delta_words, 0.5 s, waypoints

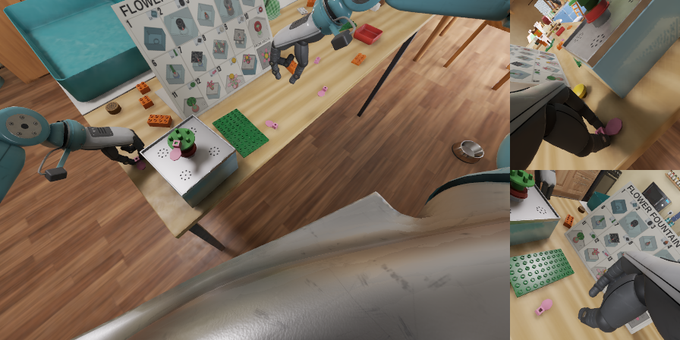R 75 335 433, 1 100 -2, -90 2 44, 11, tips 15 28 124, 15 65 125, 6 43 74. L -326 475 280, 0 100 0, -78 0 -62, 2, tips 15 -34 125, 16 -57 126, 6 -43 73. Base. Camera 490, 0 89 46, 100 0 0

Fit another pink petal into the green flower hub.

R right 0 close 1t500500500i500499500m500500500 L right 5 up 83 near 1 ccw 1 close 2t501488497i501510496m500500494 B500500500
